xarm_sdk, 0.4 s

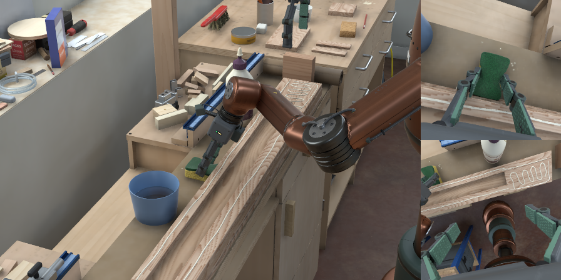R 510 -14 1258, 0 0 -100, 0 -100 0, 138. L 673 257 960, 39 0 -92, 0 -100 0, 48. Camera 1 1770 2021, 34 -79 -51, -92 -39 -2
right.set_servo_cartesian([510.1, -14.2, 1258.0, -179.9, 0.1, -0.1])
right.set_gripper_position(850)
left.set_servo_cartesian([673.0, 256.9, 959.8, 180.0, -23.2, -0.3])
left.set_gripper_position(296)

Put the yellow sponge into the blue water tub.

right.set_servo_cartesian([510.0, -13.2, 1257.9, -180.0, 0.0, 0.0])
left.set_servo_cartesian([672.6, 328.0, 957.3, 179.7, -23.0, -0.2])
left.set_gripper_position(289)
